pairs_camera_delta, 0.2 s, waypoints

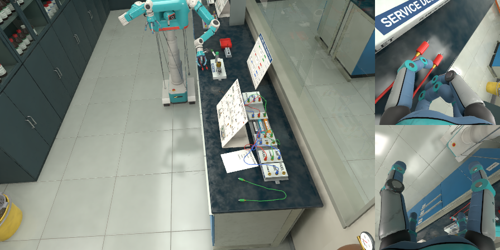R -318 -897 2255, 8 66 74, 100 -8 -4, 126, tips 0 -73 123, 72 0 123, 0 72 123, -72 0 123. L 138 -574 2305, 15 99 5, 4 5 -100, 0, tips 0 -18 96, 20 0 123, 0 17 68, -20 0 123. Base. Camera 2226, -8 -66 -74

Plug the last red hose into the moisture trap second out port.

R: position x=+0 y=+0 z=+0 thumb thumb_x=+0 thumb_y=+0 thumb_z=+0 | L: position x=+1 y=+10 z=+0 rotation rx=+0.0 ry=+0.0 rz=+0.1 thumb thumb_x=+0 thumb_y=-6 thumb_z=-11 index index_x=+0 index_y=+0 index_z=+0 middle middle_x=+0 middle_y=+1 middle_z=+11 ring ring_x=-1 ring_y=+0 ring_z=+0 | base forward=+0 left=+0 turn_left=+0.0
